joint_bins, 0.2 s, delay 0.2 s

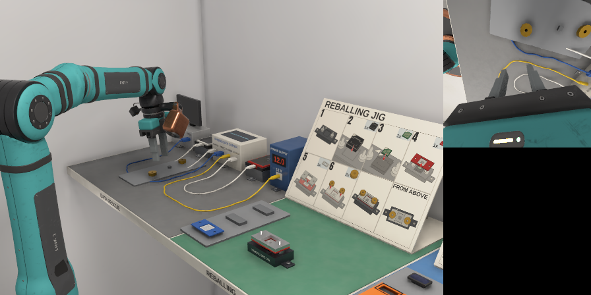R joints -10 -7 108 -5 80 95, 574 68 96, 1 -9 -100, 100 10 0, 40. Camera -670 -911 632, 81 50 -31, 51 -86 -4

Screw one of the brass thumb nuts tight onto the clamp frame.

127 131 131 133 121 139 93
